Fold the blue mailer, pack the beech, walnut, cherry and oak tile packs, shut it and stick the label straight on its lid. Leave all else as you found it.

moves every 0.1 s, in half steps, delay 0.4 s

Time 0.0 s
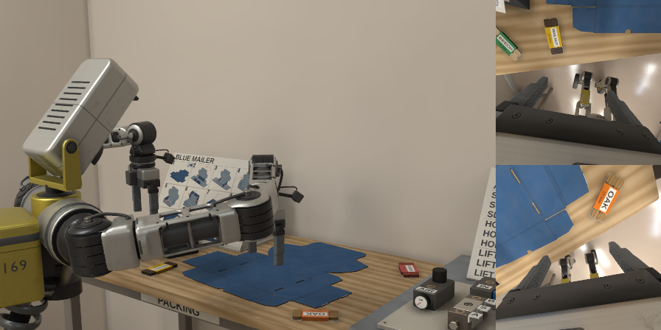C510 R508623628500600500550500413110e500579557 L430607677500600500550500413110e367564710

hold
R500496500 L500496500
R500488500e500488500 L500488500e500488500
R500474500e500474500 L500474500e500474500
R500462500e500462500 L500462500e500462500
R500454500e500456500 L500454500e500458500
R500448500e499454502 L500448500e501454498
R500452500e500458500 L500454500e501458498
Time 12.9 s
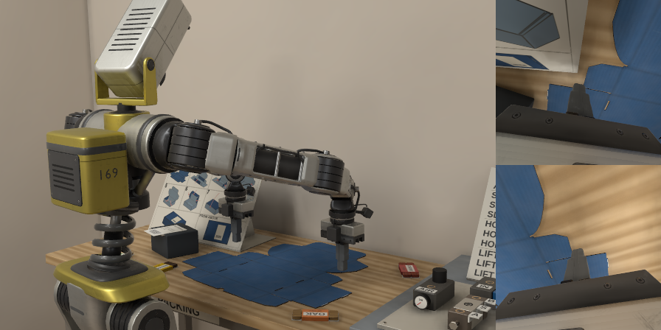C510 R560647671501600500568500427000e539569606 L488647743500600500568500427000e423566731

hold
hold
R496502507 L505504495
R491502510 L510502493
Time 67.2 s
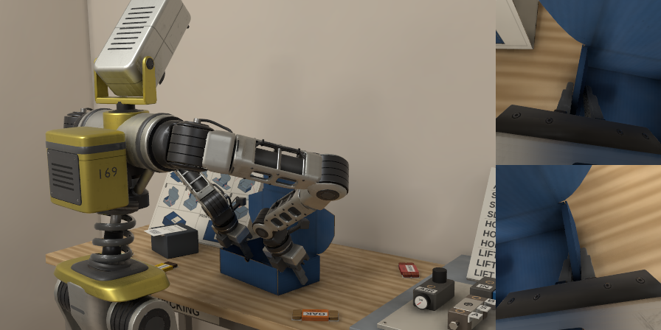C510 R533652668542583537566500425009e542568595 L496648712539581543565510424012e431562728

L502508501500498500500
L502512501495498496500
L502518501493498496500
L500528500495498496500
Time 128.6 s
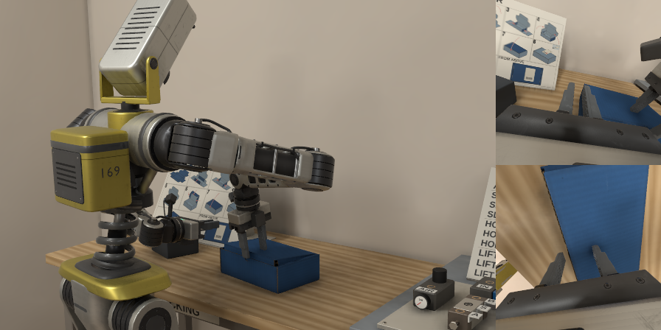C510 R502636679507600506576491565052e536568615 L474622709573508568568497427016e391594725

R500512500
R500508500
hold
hold
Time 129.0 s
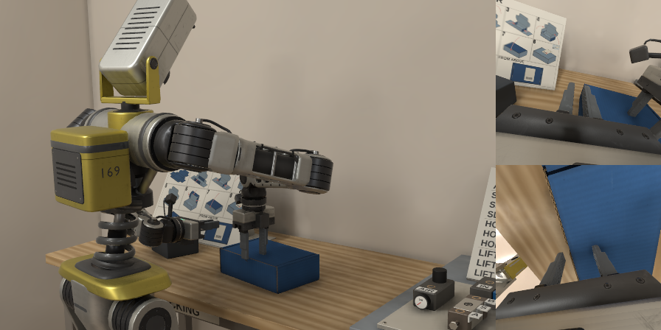C510 R501638678497600498576503565052e535570616 L474622709573508568568497427016e391594725

R500476500500502500488 L469502537487492496514
R504448501500508500500 L438504574474484491500
R510444509500524500500 L425502585468480487500e421438522
R517464513500540500500 L425500583468480487500e426430519
R524480519500552500500 L427500584470480490500e424426512
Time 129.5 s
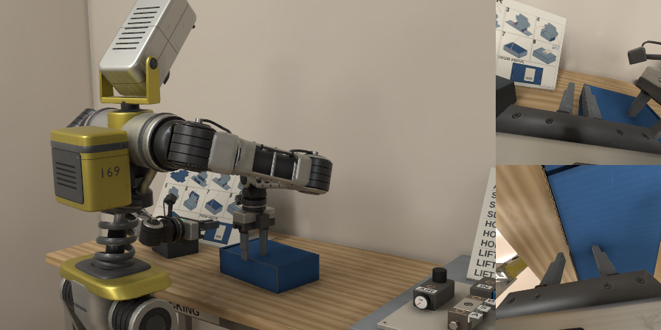C510 R501638678498600498576503565051e535570616 L474622710573508568568496427016e388593726

R525486522498558499500 L427502584470482490500e426420504
R525486522499560498500 L428502580470484490500
R525488522501560498500 L434500573472486490500
R525490522501560498500 L447498558473496493500
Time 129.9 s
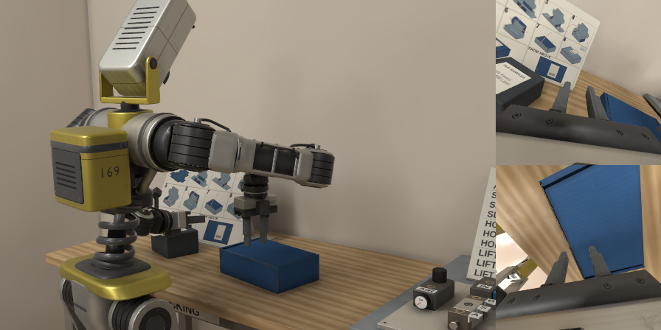C510 R504628680498600499588503547040e536566616 L458622728563520575577474442030e371578730

R526490520501560498500e497492510 L461496545472508494500
R525488522501560498500 L472494527476522497500
R523488521501556498500 L484490512480530499500
R517492513501540498500 L494492500486526498500
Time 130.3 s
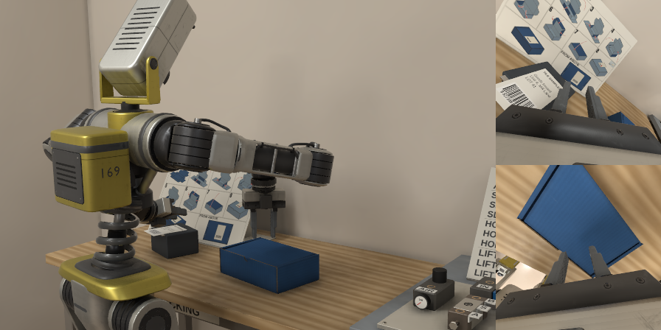C510 R510625685498600499600502503040e535566618 L443622745557532575580457458030e357560728

R510496507500522500500 L500496494492518500500
R507498506500512500500 L504498493496514501500
R505498505500512500500 L504496495496512499500
R505498504500512500500 L504496495496512499500
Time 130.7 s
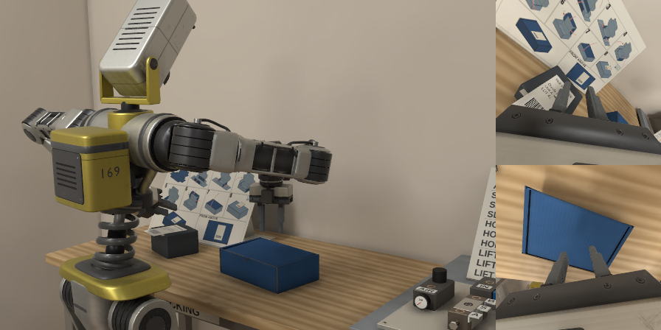C510 R515623689499600500592501461040e535565620 L438621750569543559572448454030e348547722

R505498504500512500500 L502496494498514501500
R505498504501512498500 L502498494498514501500
R505498505501512498500 L501498496496512499500e489502489
R505496505500512500500 L502496494496512499500e479512480
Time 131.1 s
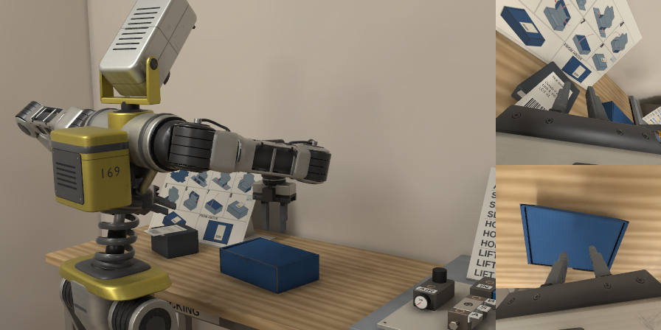C510 R516622690499600500587501451040e534565621 L439620749575544550566446449030e346544720

R505496504500512500500 L501494496498512501500e471522471
R505498504500512500500e500498500 L499496496498512501500e472528467
R505498504500512500500 L502498492496512499500
R505498504500512500500 L502498492496510499500
